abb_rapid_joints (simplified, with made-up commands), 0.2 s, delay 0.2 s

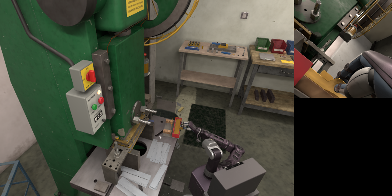R joints 51 61 -44 121 -11 -6 91, 520 -99 797, 65 69 -32, 25 20 95, 0, tips 12 34 104, 20 43 106, 5 45 105, -8 36 47, -19 35 42. Torso joints 267. Base. Camera -434 581 1866, 76 -30 -57, -37 -93 0
MoveAbsJ [50.6,60.6,-43.8,121.3,-10.9,-6.4,90.8], v10, fine, tool0;
g_MoveTo 0.0;
Set_thumb [12.3,33.5,104.2];
Set_index [20.4,43.2,105.5];
Set_middle [5.1,44.8,104.5];
Set_ring [-8.1,35.7,46.6];
Set_little [-18.5,35.5,42.3];
Set_torso [266.8];
Set_base [0.0,0.0,0.0];

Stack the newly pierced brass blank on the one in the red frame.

MoveAbsJ [50.7,60.7,-43.9,121.3,-10.9,-6.4,90.8], v10, fine, tool0;
g_MoveTo 5.8;
Set_thumb [12.3,30.6,104.2];
Set_index [20.4,47.7,105.4];
Set_middle [5.6,49.4,104.4];
Set_ring [-8.2,35.4,46.8];
Set_little [-18.1,35.0,42.8];
